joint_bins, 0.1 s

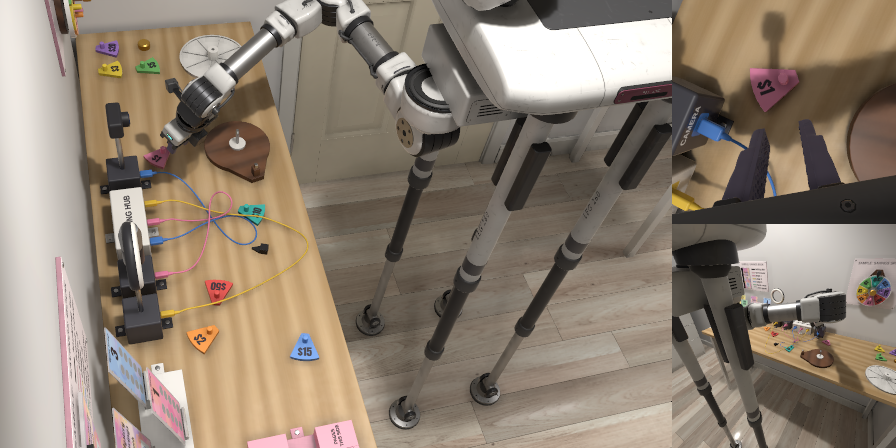R joints 79 101 -103 112 -108 75 -88, 705 -263 93, 21 -32 -92, -82 -57 1, 28. Torso joints 656. Camera 836 941 1408, -26 -55 -79, -95 28 11

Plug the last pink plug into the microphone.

125 126 125 119 126 127 129 64 128
